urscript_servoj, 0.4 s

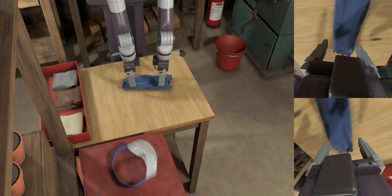R joints -14 67 1 91 14 20 -76, 490 -67 862, 1 9 -100, 97 -23 -1, 94. L joints -13 71 0 80 10 29 -99, 518 66 861, -3 -8 -100, -97 24 1, 94. Torso joints 812. Base. Camera 1555 -219 1874, -66 14 -74, 23 97 -3
servoj([-0.2357, 1.1724, 0.0091, 1.5874, 0.2405, 0.3492, -1.3250]) # right
rq_move(1) # right
servoj([-0.2237, 1.2453, -0.0083, 1.4012, 0.1713, 0.5139, -1.7360]) # left
rq_move(0) # left
set_torso([0.812])
set_base([0.000, 0.000, 0.0000])

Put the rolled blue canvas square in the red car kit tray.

servoj([-0.2374, 1.1938, 0.0199, 1.5719, 0.2873, 0.3303, -1.3690]) # right
servoj([-0.2300, 1.2658, -0.0002, 1.3906, 0.1778, 0.4949, -1.7368]) # left
set_base([0.000, 0.000, -0.0002])
